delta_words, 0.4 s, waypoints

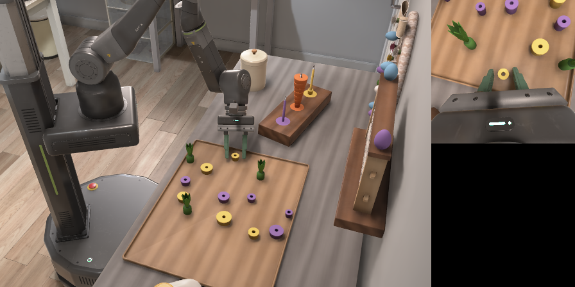R 51 911 1032, -2 82 -57, -100 0 3, 41. Base. Camera 934, -1 64 77, 100 1 0

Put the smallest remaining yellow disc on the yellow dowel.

R up 1 close 40 B500500500
